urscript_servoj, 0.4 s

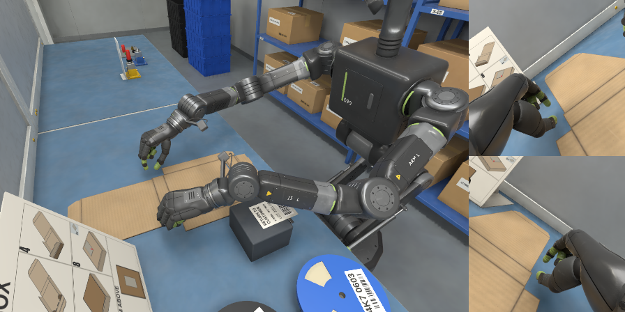R joints 75 18 -52 58 39 -40 24, 789 -113 844, 39 20 -90, 89 18 42, 9, tips 15 30 124, 15 63 125, 6 44 74, -10 40 66, -21 39 60. L joints 73 17 -48 59 36 -42 22, 788 111 842, 39 -19 -90, -89 17 -42, 10, tips 15 -29 124, 15 -64 126, 6 -44 75, -10 -40 66, -21 -39 59. Torso joints 180. Base. Camera 828 555 1386, -34 -70 -62, -91 42 2
servoj([1.3152, 0.3221, -0.9098, 1.0136, 0.6779, -0.6934, 0.4229]) # right
rq_move(232) # right
set_thumb([0.015, 0.030, 0.124]) # right
set_index([0.015, 0.063, 0.125]) # right
set_middle([0.006, 0.044, 0.074]) # right
set_ring([-0.010, 0.040, 0.066]) # right
set_little([-0.021, 0.039, 0.060]) # right
servoj([1.2797, 0.2952, -0.8300, 1.0218, 0.6236, -0.7262, 0.3895]) # left
rq_move(230) # left
set_thumb([0.015, -0.029, 0.124]) # left
set_index([0.015, -0.064, 0.126]) # left
set_middle([0.006, -0.044, 0.075]) # left
set_ring([-0.010, -0.040, 0.066]) # left
set_little([-0.021, -0.039, 0.059]) # left
set_torso([0.180])
set_base([0.000, 0.000, 0.0000])

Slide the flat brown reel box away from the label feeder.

servoj([1.2631, 0.3402, -0.9213, 1.0406, 0.6424, -0.6544, 0.4565]) # right
rq_move(230) # right
set_thumb([0.016, 0.029, 0.124]) # right
set_index([0.015, 0.064, 0.125]) # right
servoj([1.2224, 0.3006, -0.8289, 1.0491, 0.5776, -0.6953, 0.4184]) # left
rq_move(229) # left
set_index([0.015, -0.065, 0.126]) # left
set_middle([0.006, -0.044, 0.074]) # left
